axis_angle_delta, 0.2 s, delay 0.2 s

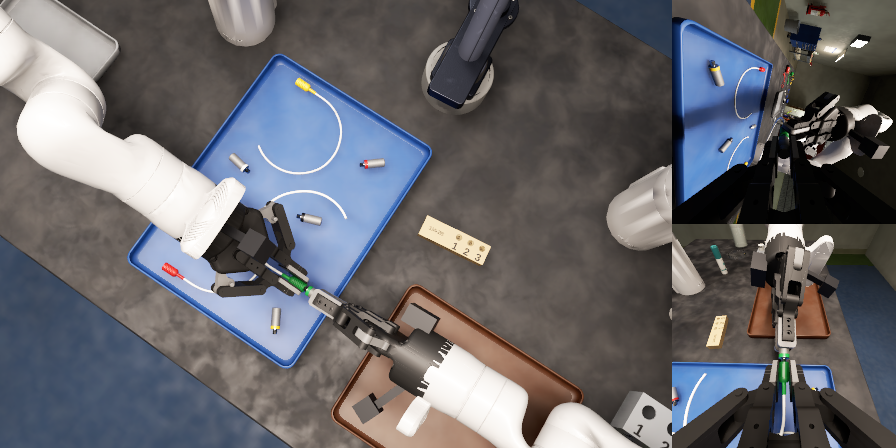R 388 -65 144, 5 79 -61, 100 -6 0, 11. L 393 1 137, -7 -98 -20, 23 -21 95, 12. Camera 453 24 953, -18 -8 -98, -48 88 2

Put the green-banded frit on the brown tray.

right position: 0.1 -0.2 0.0; rotation: -0.64 -0.24 -0.73 0.4; gripper: 0.0
left position: 0.0 0.2 0.0; rotation: 0.07 0.98 0.19 24.2; gripper: 0.0
